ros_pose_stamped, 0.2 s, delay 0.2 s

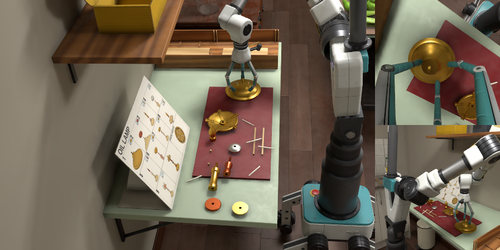R 416 -222 873, 0 -3 -100, 0 100 -3, 71, tips 0 -51 200, 32 19 199, -32 19 200. Base. Camera 300 1470 2134, 16 -74 -65, -99 -13 -10
pose: {position: {x: 0.4157, y: -0.2222, z: 0.8732}, orientation: {x: -0.002, y: 1.000, z: -0.015, w: 0.001}}
gripper: {position: 0.0712}
thumb: {thumb_x: 0.0000, thumb_y: -0.0513, thumb_z: 0.1997}
index: {index_x: 0.0324, index_y: 0.0185, index_z: 0.1993}
middle: {middle_x: -0.0323, middle_y: 0.0188, middle_z: 0.1997}
base: {forward: 0.0000, left: 0.0000, turn_left: 0.000}

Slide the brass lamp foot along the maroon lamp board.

pose: {position: {x: 0.4155, y: -0.2085, z: 0.8720}, orientation: {x: -0.001, y: 1.000, z: 0.000, w: 0.001}}
gripper: {position: 0.0563}
thumb: {thumb_x: 0.0000, thumb_y: -0.0174, thumb_z: 0.1952}
index: {index_x: 0.0323, index_y: 0.0188, index_z: 0.1992}
middle: {middle_x: -0.0319, middle_y: 0.0190, middle_z: 0.1990}
base: {forward: 0.0001, left: -0.0002, turn_left: 0.000}
